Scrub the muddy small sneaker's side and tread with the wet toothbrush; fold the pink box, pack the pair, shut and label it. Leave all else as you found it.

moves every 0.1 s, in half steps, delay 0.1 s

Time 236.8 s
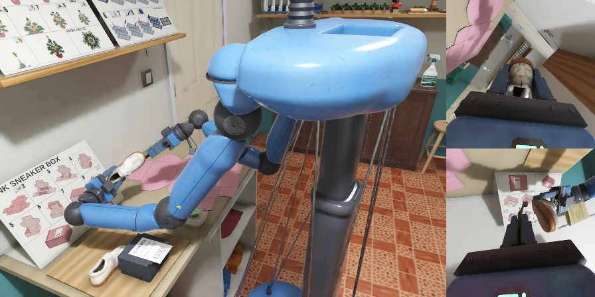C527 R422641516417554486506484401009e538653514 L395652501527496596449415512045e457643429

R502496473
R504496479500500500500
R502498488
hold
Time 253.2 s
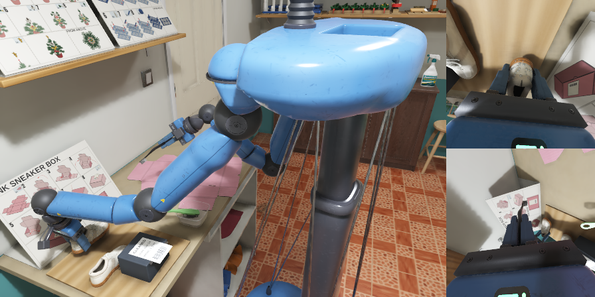C527 R432637527417555504553582476009e543655513 L371694448513597523409502542045e444634427

R480518509550472496500 L501526502
R480516509549472497500
R480518509548470495500 L503504501
R480518509548470495500
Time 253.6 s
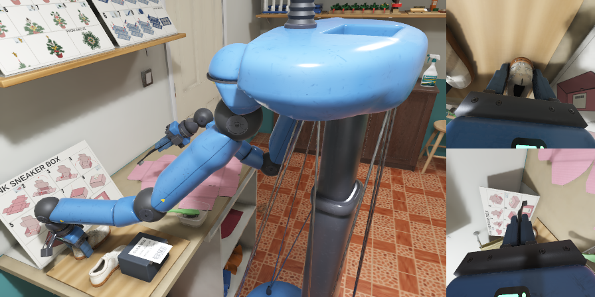C527 R427641529417556507556580520009e541654514 L371698448512597523409501542059e444634426

R480518510548472495500
R482518510547472493500
R485514506539476494500
R489508505527484497500
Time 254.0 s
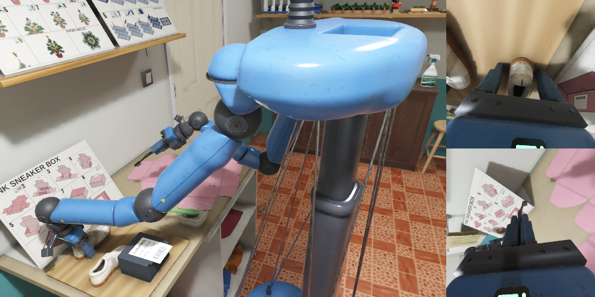C527 R423645531418557509551563559009e538653514 L372699448512597523409501542070e444634427

R494504502513492499500
hold
hold
R502498499500500500500
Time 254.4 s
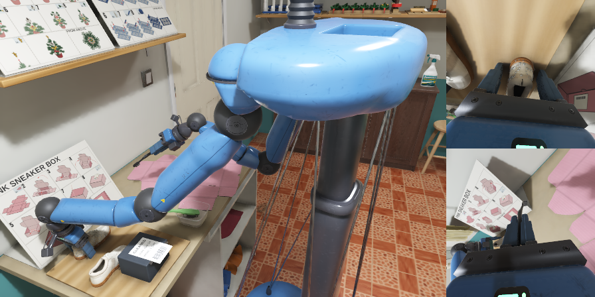C527 R421646531418557509548557567009e538653514 L372699448512597523409501542070e444634427

L500494500
L500466500
R500500500 L502432504502502504497
L511408526507508512500
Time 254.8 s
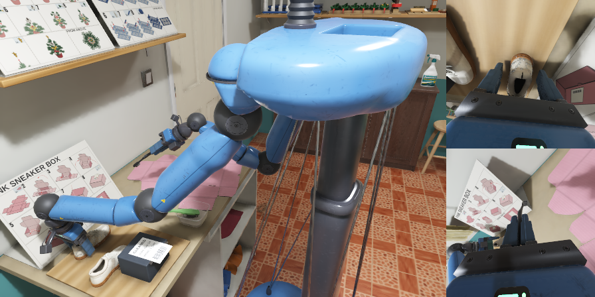C527 R421646531418557509548557567009e538653514 L371693448511597523409500542070e444634427

L522400553514514518500
L537412582519522520491
L546430604526530521488
L553442615528534521500
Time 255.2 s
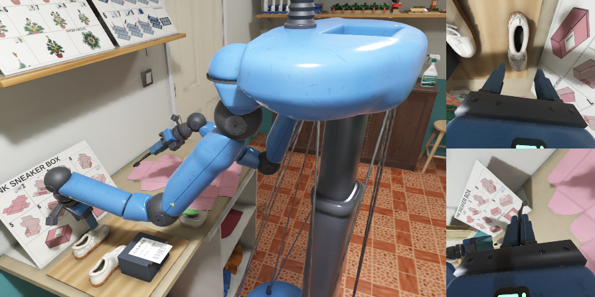C527 R422646531418557509548557567009e538653514 L377674462501594533417482553055e451640429

L555446616529536516494
L555446616529538512500
L557444615528538510494
L560444616527538508500
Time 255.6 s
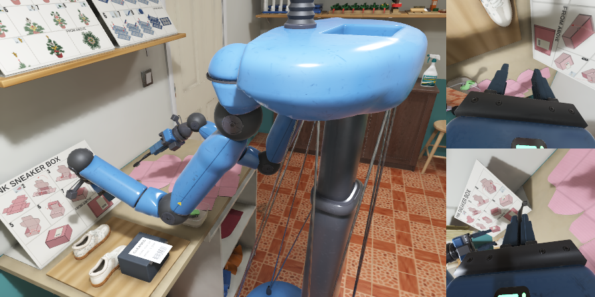C527 R422646531418557509548557567009e538653514 L389661487502585552437460567044e458643434

L561444615526540504494
L561444613526540500500
L559446610524538496497
L550456588518532497500
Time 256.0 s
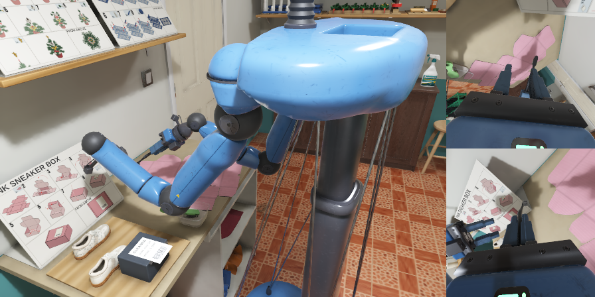C527 R422646531418557509548557567009e538653514 L403649512517574565459446573034e458641442

L536468561514522496500
L520482533507512497500
hold
L500498500502500499500
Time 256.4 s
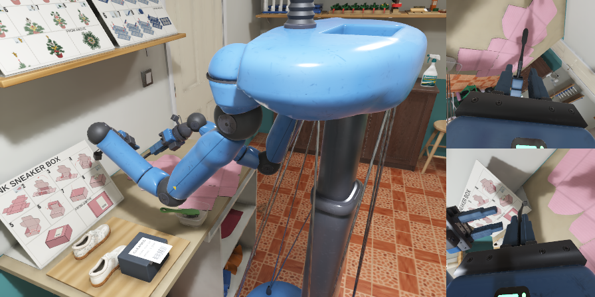C527 R422646531418557509548557567009e538653514 L409643524528569567469441574034e456638448

hold
L501504502
L504516514498500501500
L507528527496502502500
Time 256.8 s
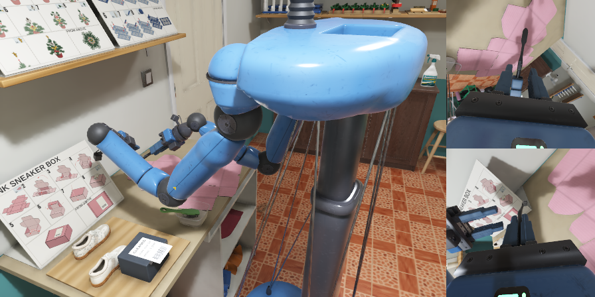C527 R422646531418557509548557567009e538653514 L409644524528568567468440574034e456638448

L510534535494502502500
L510536535494502502500
L511532530
L510526524
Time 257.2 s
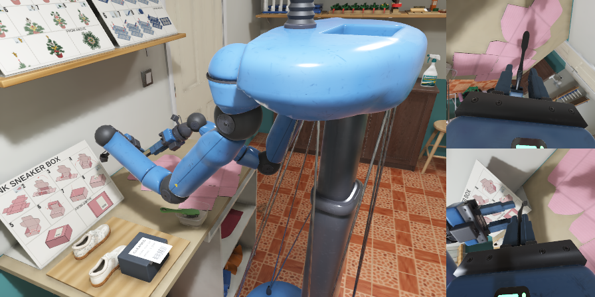C527 R422646531418557509548557567009e538653514 L411652531528571564470443576034e457637452

L507514512
L502504504
hold
L500500500500500500466
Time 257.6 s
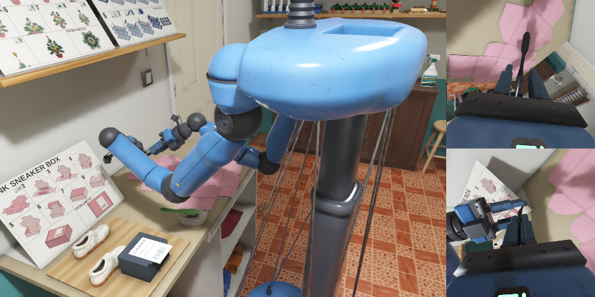C527 R422646531418557509548557567009e538653514 L412655534528571564470443576034e458638453

hold
hold
hold
hold
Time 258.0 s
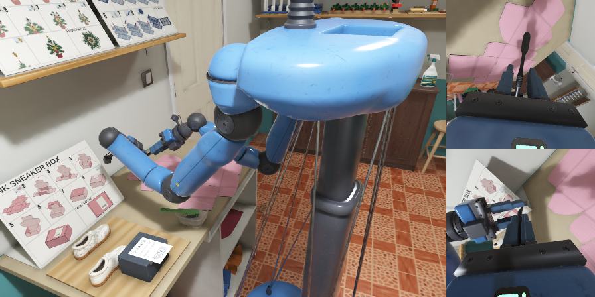C527 R422646531418557509548557567009e538653514 L412655534528571564470443576023e458638453

hold
hold
hold
hold
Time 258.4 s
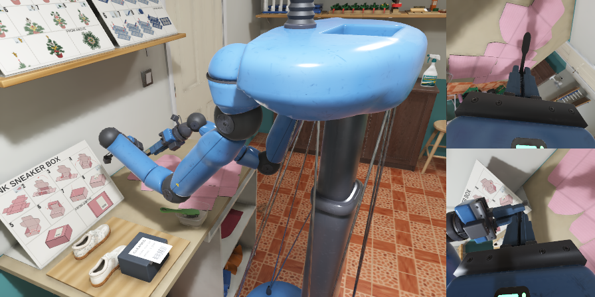C527 R421646531418557509548557567009e538653514 L412655534528571564470443576010e458638453

hold
R502500499500500500523
hold
hold
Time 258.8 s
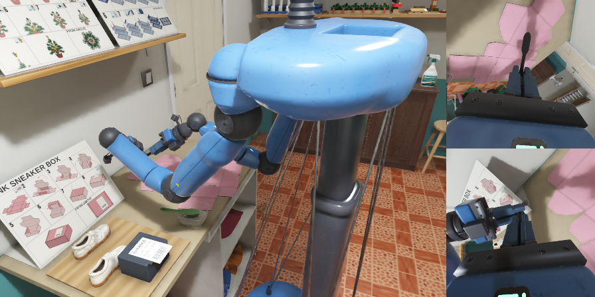C527 R422646531418557509548557567009e538653514 L412655534528571564471443576010e458638453

hold
hold
hold
R513490499
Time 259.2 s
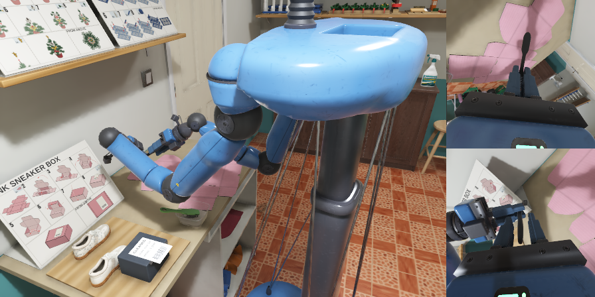C527 R422646531418557509548557567032e538653514 L412655534528571564470443576010e458638453

R537472495
R554462495 L502498499
R559458495
R558458493
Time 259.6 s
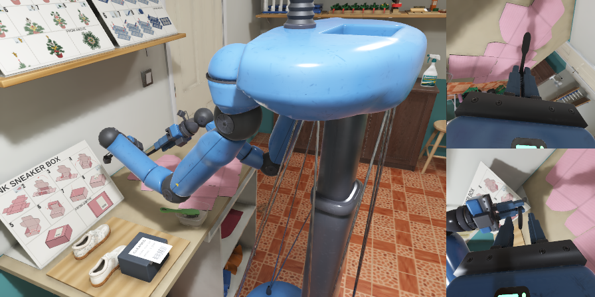C527 R430640530418557509548557567032e541654514 L412655534528571564470443576010e458638453

R558458493
R543470495
R519486499
hold
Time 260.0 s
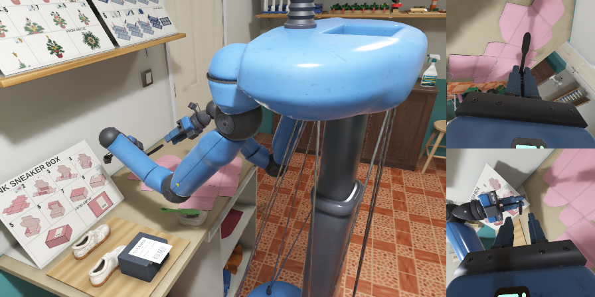C527 R441633529418557509547558567032e545655513 L413655534528571564470443576010e458638453

hold
hold
hold
L496518491495504519500
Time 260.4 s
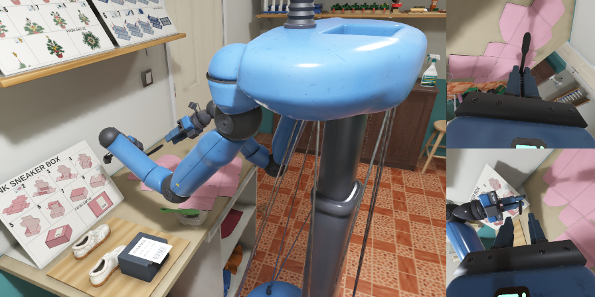C527 R441633529418557509548557567032e545655513 L412655534528571564470443576010e458638453

L491540480490508539500
L490556472485516552500
L489566468479522559500
L489570463473526559500
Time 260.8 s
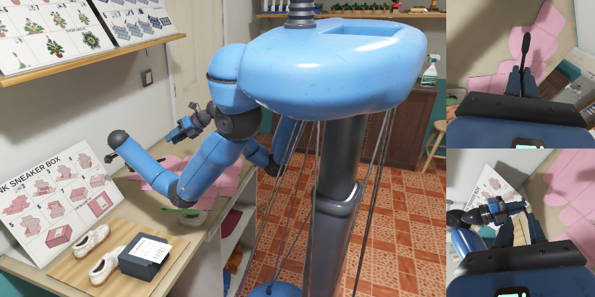C527 R441633529418557509548557567032e545655513 L410665529510582556496444583010e464642451

L488570462468530557500
L488568462462534553500
L489562463458536546500
L492550471465530534500
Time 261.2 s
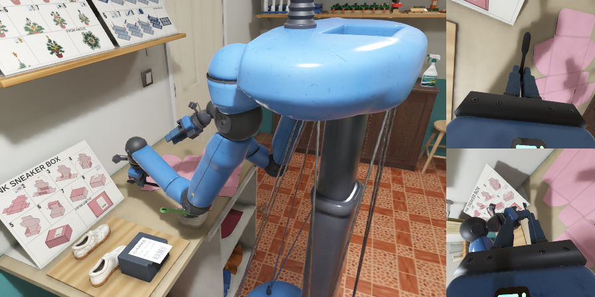C527 R441633529418557509548557567032e545655513 L408680521484593534536474590010e473647449

L496534480475522523500
L498516490488512512500
hold
hold
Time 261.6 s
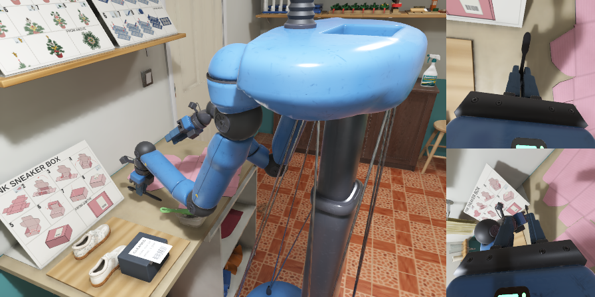C527 R441633529418557509548557567032e545655513 L407686517473594522551494586010e477649449

L497542499
L495576498498498501500
L497560499
L498530501500500500500
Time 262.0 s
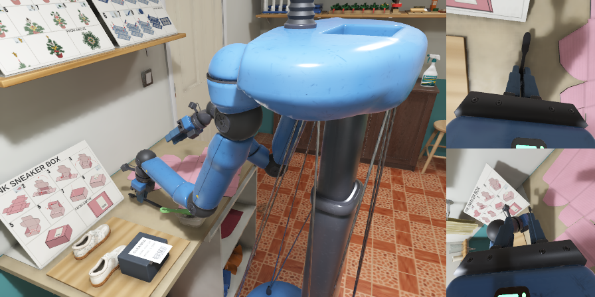C527 R441633529418557509548557567032e545655513 L406697517473594521550495586010e478649448

L500518500
L500512500
L502508499
L502504499500500500517
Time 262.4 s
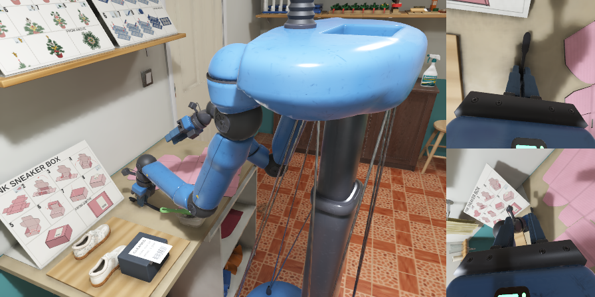C527 R441633529418557509548557567032e545655513 L406700517473594521550495586010e478649448

hold
hold
hold
hold
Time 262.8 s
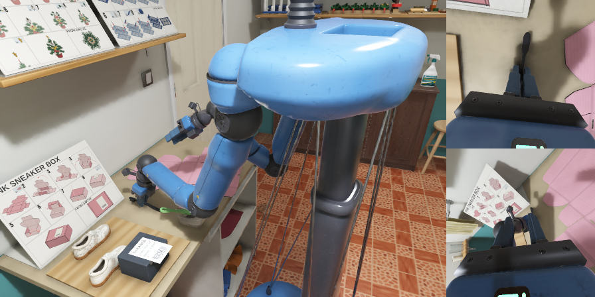C527 R441633529418557509548557567032e545655513 L406700517473594521550495586015e478649448

hold
hold
hold
L499472498
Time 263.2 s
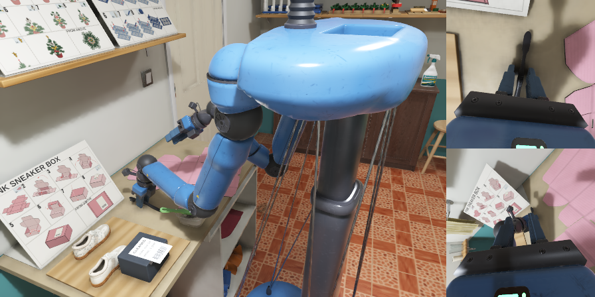C527 R441633529418557509548557567032e545655513 L406701517473594521550495586027e478649448

L499442498
L498430501
R502498499 L500436500
L500460500
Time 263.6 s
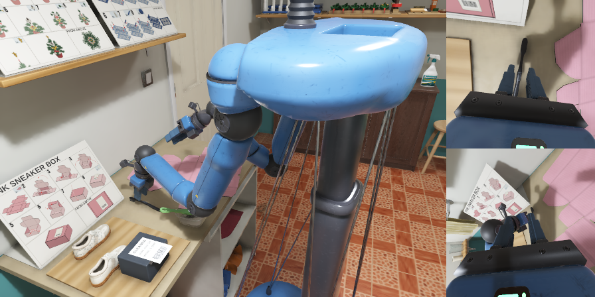C527 R441633529418557509548557567032e545655513 L406689517473594521550495586027e477649448

hold
hold
hold
L500498500
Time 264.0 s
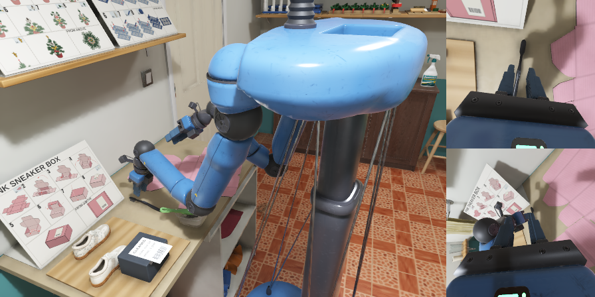C527 R441633529418557509548557567032e545655513 L406686517473594521550495586027e476648449

R502492499e500492500 L503490501e500492500
R502478499e500478500 L501478502e500478500
R500464500e500464500 L500466500e500466500
R500454500e496458500 L499454498e500460500
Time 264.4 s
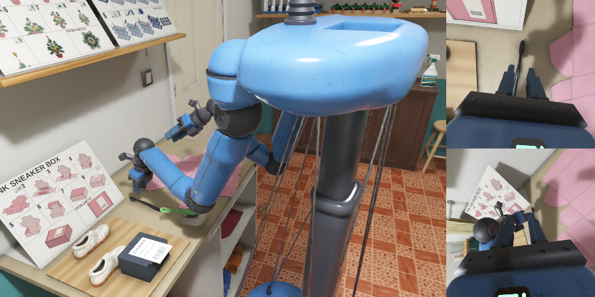C527 R441629529418557509548557567032e545653513 L406682517473594521550495586027e476646449

R500448500e492458501 L502448499e498458501
R500454500e494458500 L500454500e498460501
R500460500e500460500 L500460500e500460500
R500460500e500460500 L500460500e500460500
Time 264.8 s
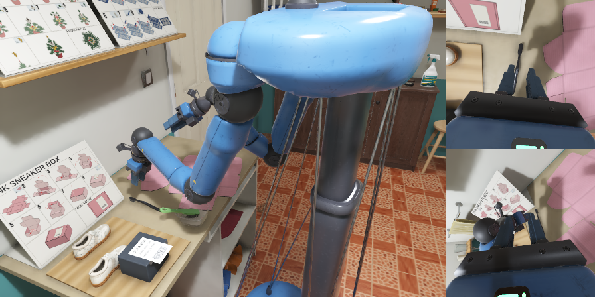C527 R441619529418557509548557567032e544644513 L406672517473594521550495586027e476637449

R502460499e500460500 L502460499e500460500
R502460499e502460499 L502460499e500460500
R500460500e502460499 L500460500e500460500
R500460500e500460500 L500460500e500460500
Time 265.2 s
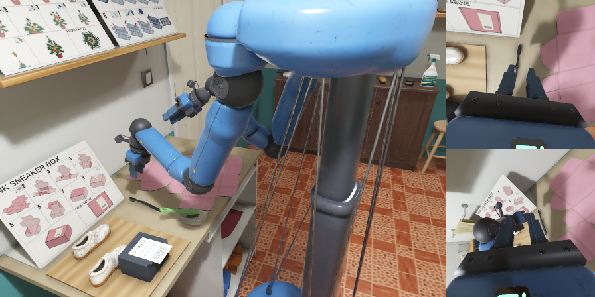C527 R441610529418557509548557567032e544635513 L406662517473594521550495586027e476628449

R500466500e504462498 L500464500e500462500
R500476500e512464497 L500476500e501464497
L500490500
hold
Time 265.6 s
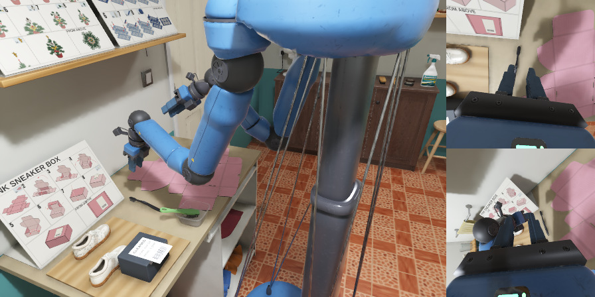C527 R441603529418557509548557567032e545626513 L406656517473594521550495586027e476619449

hold
hold
hold
hold
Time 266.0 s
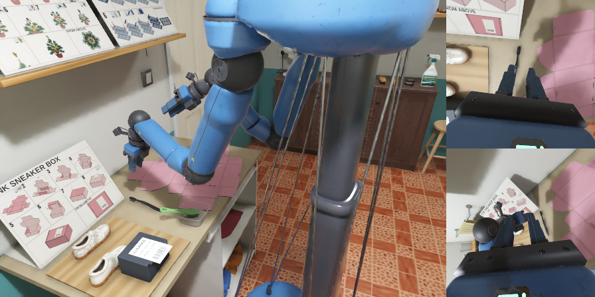C527 R441604529418557509548557567032e545626513 L406656517473594521550495586027e476619449

B501496501
B502487503
B502478506
R506498508500500500500 B503469508
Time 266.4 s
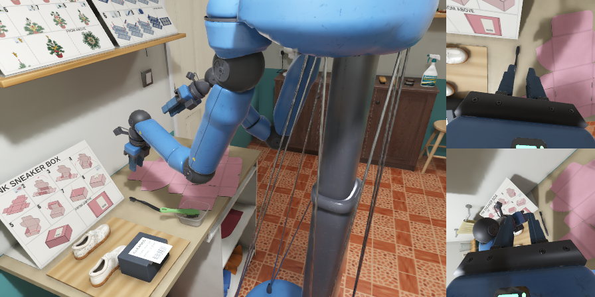C527 R441603530418557509547557567032e546626515 L407656518473594521550494587027e478619451

B505461509
R505500507 B506454511
B506449513
B507444514
